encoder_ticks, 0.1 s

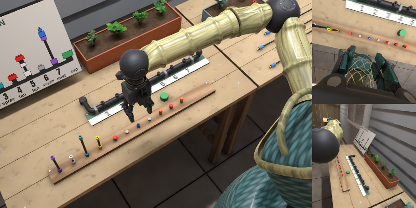R joints 107 19 87 110 106 86 -93, 583 129 207, 0 1 -100, 6 -100 -1, 56. Torso joints 566. Camera -13 351 1159, 51 -25 -82, -44 -90 0
3262,2259,3036,3301,3252,3031,990,56,566

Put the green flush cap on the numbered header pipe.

3238,2305,3019,3302,3218,3031,933,56,566
